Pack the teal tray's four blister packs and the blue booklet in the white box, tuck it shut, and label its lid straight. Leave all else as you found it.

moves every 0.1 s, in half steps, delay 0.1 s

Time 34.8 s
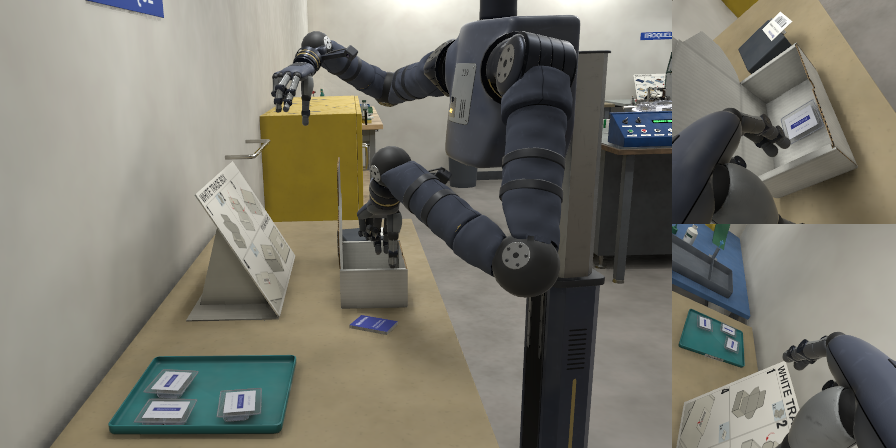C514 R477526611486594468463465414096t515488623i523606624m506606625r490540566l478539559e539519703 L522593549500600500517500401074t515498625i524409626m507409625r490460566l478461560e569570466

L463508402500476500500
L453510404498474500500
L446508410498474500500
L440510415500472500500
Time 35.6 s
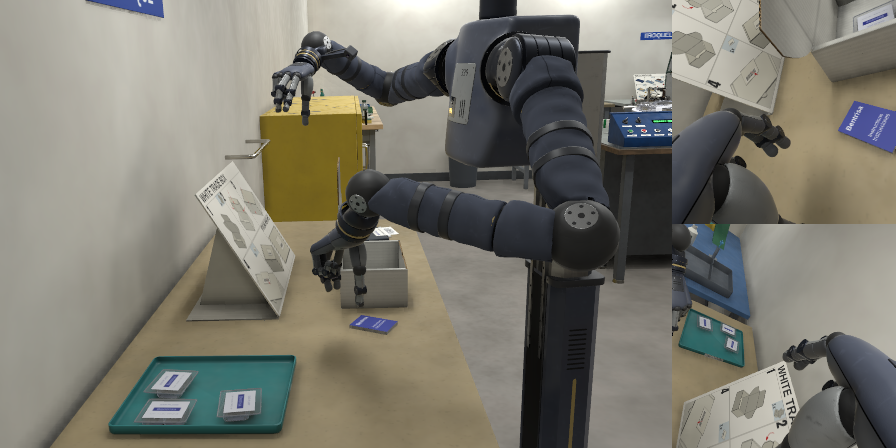C514 R477526611486594468463465414096t515488623i523606624m506606625r490540566l478539559e539519703 L497598510501600500556500417074t515498625i524409626m507409625r490460566l478461560e577557451

L424512426498468502500
L423512430500468502500
L421512434500468500500
L419514436498468500500
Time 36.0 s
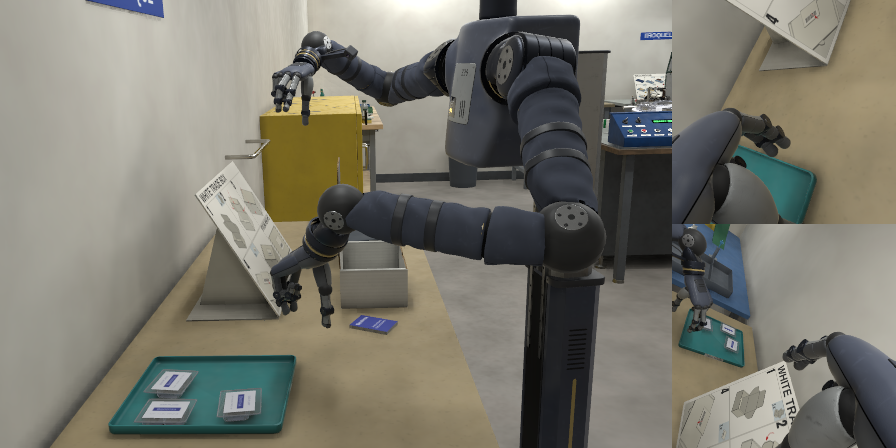C514 R477526611486594468463465414096t515488623i523606624m506606625r490540566l478539559e539519703 L480600494501600501575500433074t515498625i524409626m507409625r490460566l478461560e571558452

L419514438498466502500
L417514440498466502500
L415514440498466500500
L415514438500468500500
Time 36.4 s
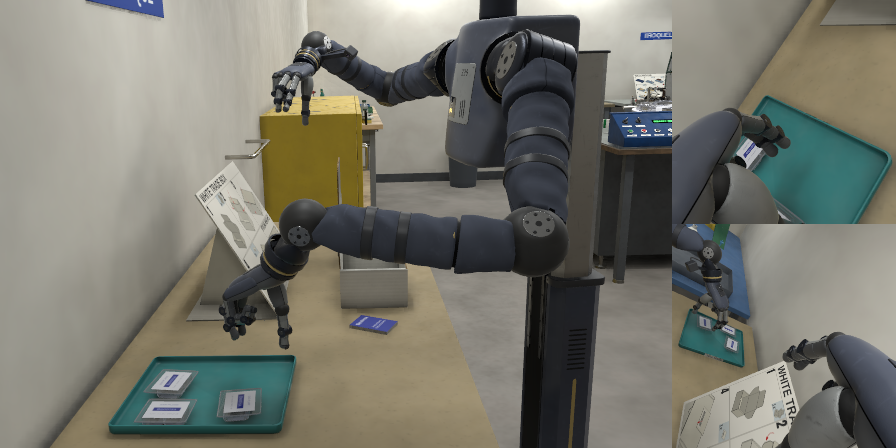C514 R477526611486594468463465414096t515488623i523606624m506606625r490540566l478539559e539519703 L461604480501600500589500455074t515498625i524409626m507409625r490460566l478461560e560560457

L415514438498468502500
L417514438498466502500
L417514440498466502500
L415514440498466502500
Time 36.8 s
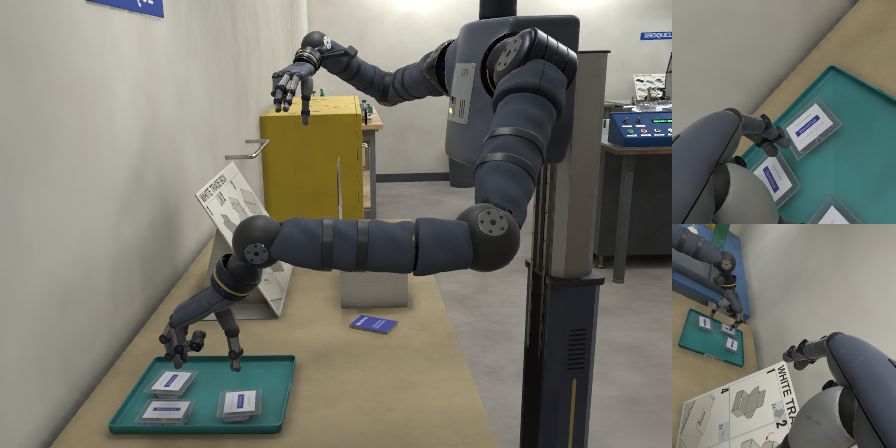C514 R477526611486594468463466414096t515488623i523606624m506606625r490540566l478539559e539519703 L443607466500600501598500478074t515498625i524409626m507409625r490460566l478461560e545559464

L434512453498474500500
L469506479
L494500496
hold
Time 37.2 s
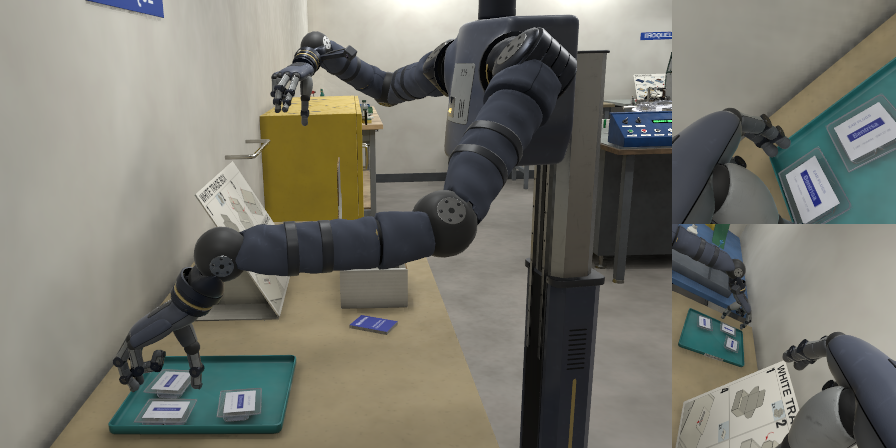C514 R476527611486594468463466414096t515488623i523606624m506606625r490540566l478539559e539519703 L434609460501600501599499490074t515498625i524409626m507409625r490460566l478461560e536556468

hold
hold
L496522502500498500500t500505500i500495500m500495500
L494540502500496500500t500507500i500493500m500493500
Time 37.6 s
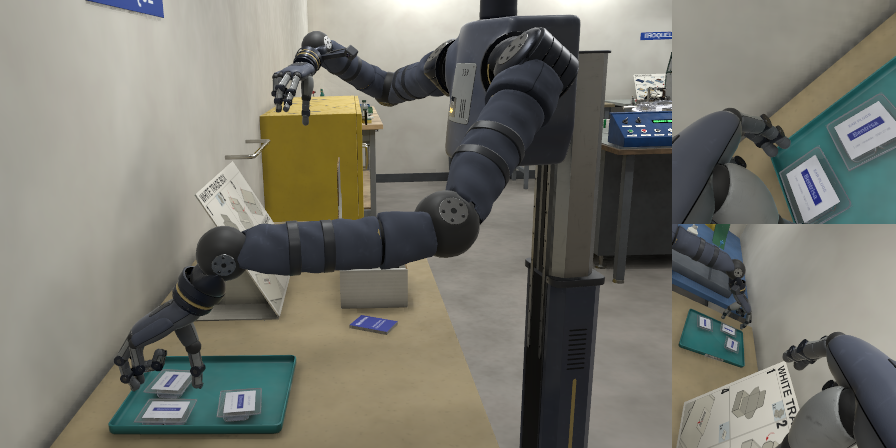C514 R477526611486594468463465414096t515488623i523606624m506606625r490540566l478539559e539519703 L434610460500600500600500490077t515499625i524408626m507407625r490460566l478461560e535556468

L496540502
L498530500
L500526500
L500522500
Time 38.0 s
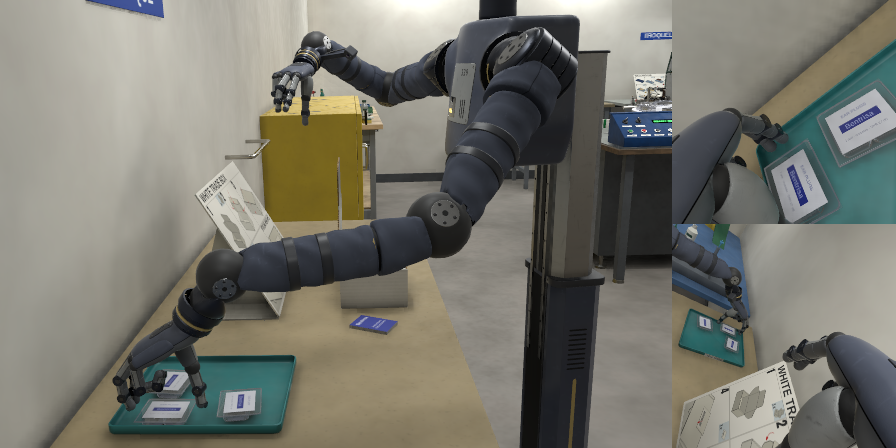C514 R477526611486594468463465414096t515488623i523606624m506606625r490540566l478539559e539519703 L433618460500600500600500491088t515505625i524402626m507402625r490460566l478461560e534557471

L500514500
hold
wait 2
Lt500496500i500504500m500505500
hold
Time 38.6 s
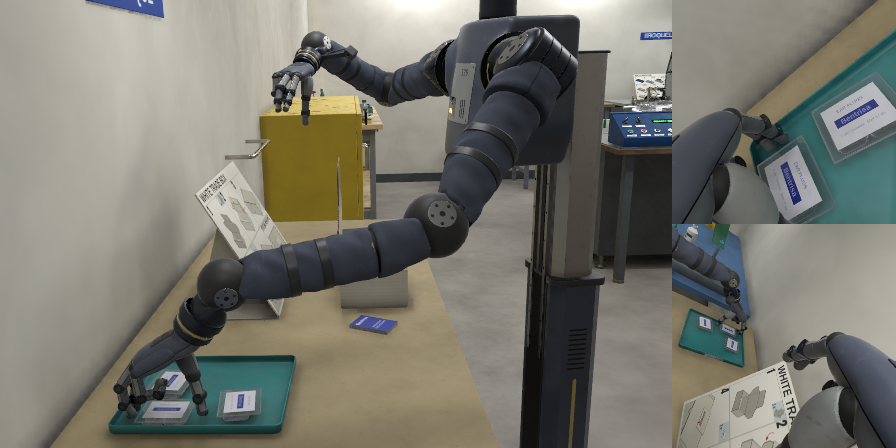C514 R477526611486594468463465414096t515488623i523606624m506606625r490540566l478539559e539519703 L433620460500600500600500491088t515505625i524402626m507402625r490460566l478461560e533557472

Lt500496500i500504500m500505500
Lt500496500i500504500m500504500
Li500504500
Lt500501500i500499500m500501500
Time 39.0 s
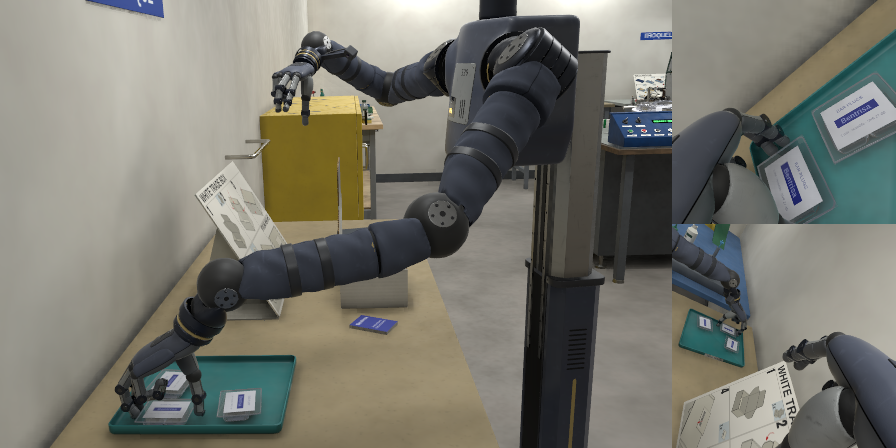C514 R477527611486594468463465414096t515488623i523606624m506606625r490540566l478539559e539519703 L433620460500600500600500491076t515499625i524408626m507409625r490460566l478461560e533557472

Lt500496500i500501500m500503500r500500499l501500499
Lt500493500i499503500m500504500r500500497l501500497
L500490500
L500472500t500493500i500504500m500505500r500500497l501500497
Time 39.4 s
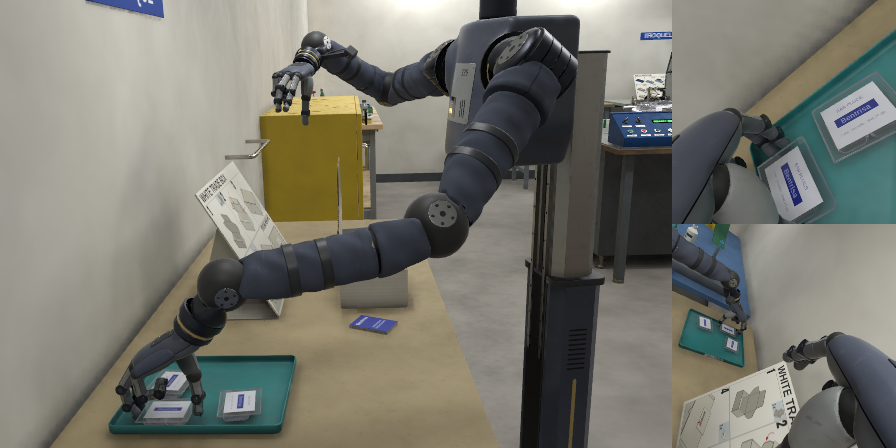C514 R477527611486594468463465414096t515488623i523606624m506606625r490540566l478539559e539519703 L433619460500600500600500492073t516497624i523409625m507410625r490460563l479461557e534557472

L504446504r500500497l501500497
L515422511500504500500
L535426524500514500500r500500497l500499498
L562452543500526500500i500502500r500499498
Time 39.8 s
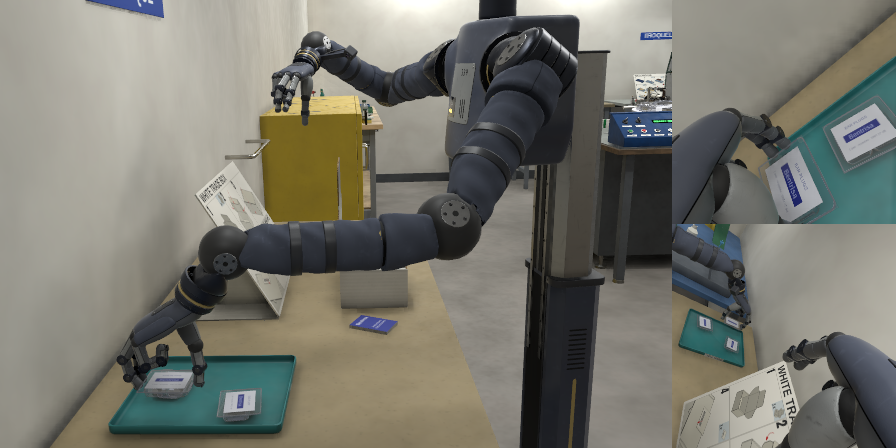C514 R477527611486594468463465414096t515488623i523606624m506606625r490540566l478539559e539519703 L437605463500600500599500487073t516498624i524410625m507411625r490460560l479461554e540557466

L583476558500532500500t500494500
L589486562502534498500r500498499l500499499
L587488564502534498500t499495500m500503499r500499500l500499500
L587490564502536498500t499496501i500501501m500502500l500500501
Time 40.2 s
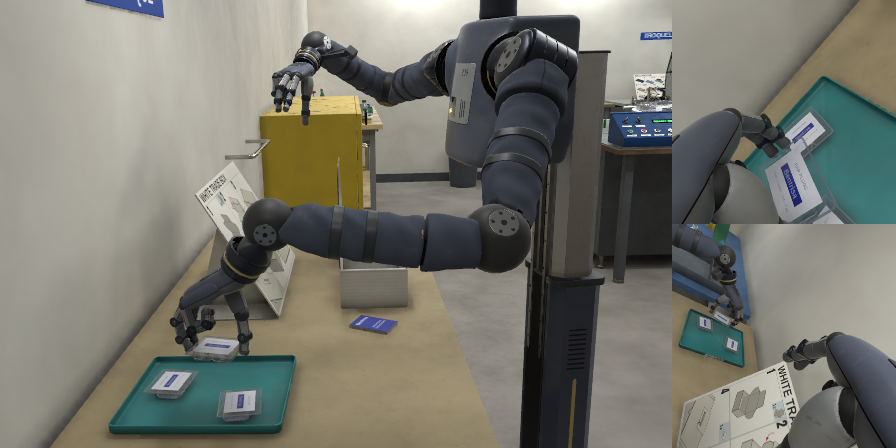C514 R477526610486594468463465414096t515488623i523606624m506606625r490540566l478539559e539519703 L455600476499600499593500463073t515498624i524410625m507411625r490459559l479459553e556560459

L587490564502536498500t500497501i500501500r500500502
L587490564502534500500r500500502l500501502
L587490564502534500500t501493501i500502500m500504500
L589490562502536498500t500492500i500503500r500500499l501500500
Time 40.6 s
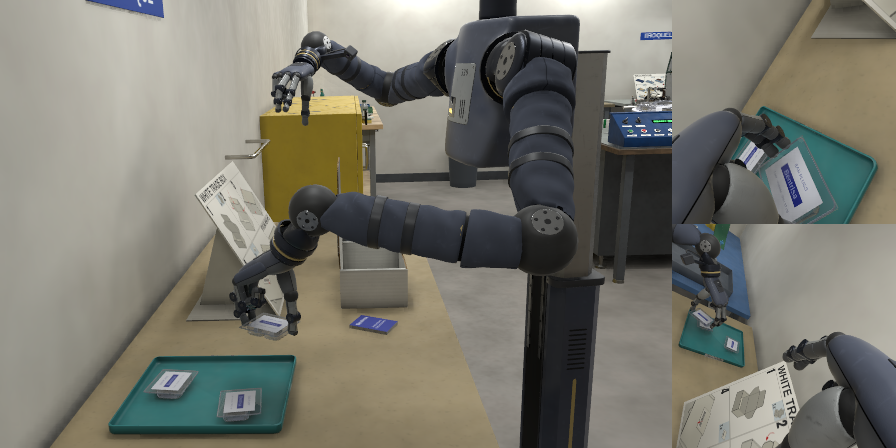C514 R477527611486594468463465414096t515488623i523606624m506606625r490540566l478539559e539519703 L474598490499600500580501440073t515498625i524410625m507410625r490459561l478460555e569558453

L587490562500536498500t500492500m500505499r500499498l501499498
L587490564500534498500
L585490568502534498500r499499498l500499498
L581490570502534498500
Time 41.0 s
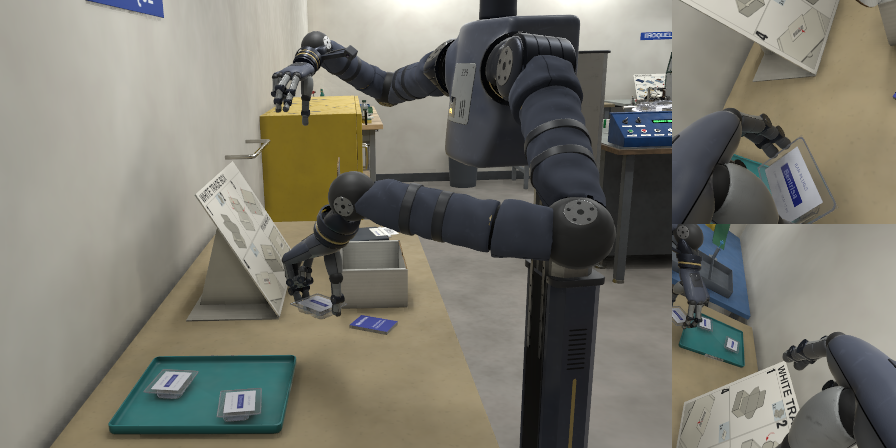C514 R477527611486594468463465414096t515488623i523606624m506606625r490540566l478539559e539519703 L494595504500600499562500422072t515498624i524410625m507411625r490458559l479459553e577555449

L576490574502534498500
L572492579502534498500
L566494583502532500500t500494500m499503500
L558494589500532500500i499502500
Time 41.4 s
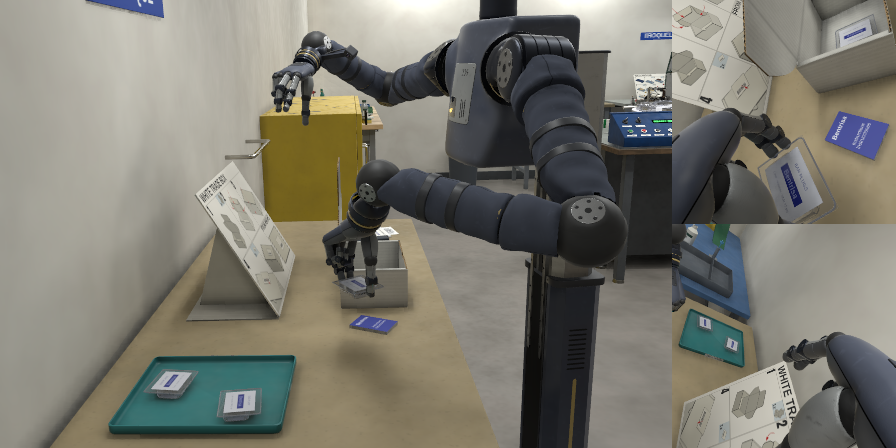C514 R477527611486594468463466414096t515488623i523606624m506606625r490540566l478539559e539519703 L510593521500600500540500408073t515498624i524410625m506411625r490458558l478459553e579556450

L551494594500530500500r500500501l500500501e472546541
L543496596500528498500t501495500i500501500m500503500
L537496600502526498500t500496500m500502500r500501502l501501502
L531496603502524500500t500497500i500501500r500501502
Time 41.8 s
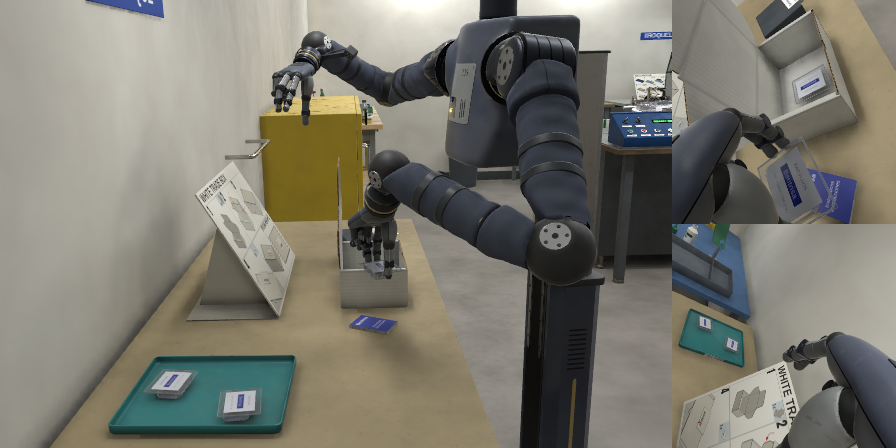C514 R477526611486594468463466414096t515488623i523606624m506606625r490540566l478539559e539519703 L520592543500600500519500402073t516498624i524410625m506410625r490458559l478459554e571566461

L525498603500520500500r500501502l501501502
L519500605500520500500t500498500r500501502l500501502
L513500605500518500500i500500501m500501500r500501502e448540595
L511498606502518500500r500500502l500500502e453532598
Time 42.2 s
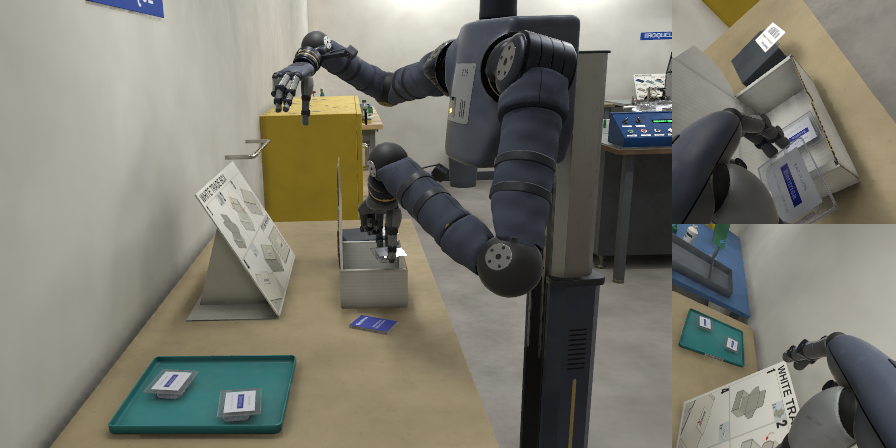C514 R477526611486594468463466414096t515488623i523606624m506606625r490540566l478539559e539519703 L524592566500600499504499400074t516499624i524409625m506410625r490460562l478461556e559576480

L510498582502514500500t499498501r500500502
L506498538t499496501i500502500m501502500
Lt500492501i500504500m500504500r500500499l501500499
L500500496r500500497l501499498
